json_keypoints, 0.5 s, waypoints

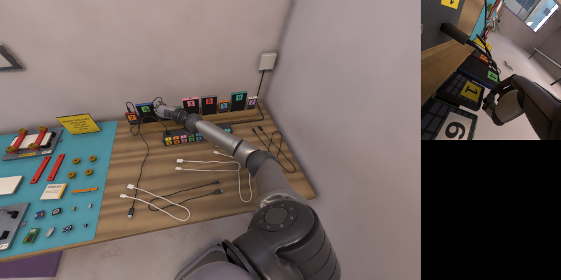R 707 -208 983, 94 -25 -23, 31 92 26, 0, tips 16 38 84, 16 45 93, 5 38 53, -8 36 47. Base. Head -35 52. Camera 110 -45 1484, 50 -36 -79, -58 -81 0
{"arm": {"points": [594.1, -178.4, 1011.0, 703.9, -217.2, 980.5, 710.0, -198.9, 985.7], "thumb": [16.4, 38.2, 84.1], "index": [15.5, 44.5, 93.2], "middle": [5.5, 37.8, 53.1], "ring": [-8.4, 36.4, 46.6]}, "base": [0.0, 0.0, 0.000], "head": [-0.620, 0.909]}

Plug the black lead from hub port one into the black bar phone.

{"arm": {"points": [594.6, -176.8, 1008.9, 704.2, -216.0, 978.3, 710.4, -197.8, 983.6], "thumb": [17.4, 49.8, 82.4], "index": [20.5, 23.4, 76.3], "middle": [5.5, 37.8, 52.1], "ring": [-8.4, 36.4, 46.5]}, "base": [0.1, 0.1, 0.000], "head": [-0.618, 0.908]}
